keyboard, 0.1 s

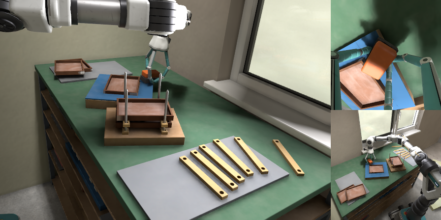R -23 434 1177, -13 99 2, 55 9 -83, 36, tips 0 -42 198, 7 14 195, -7 14 195. Base. Camera 1290, 4 44 90, 100 -8 0

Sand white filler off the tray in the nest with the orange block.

> d5 r2 w8 x15
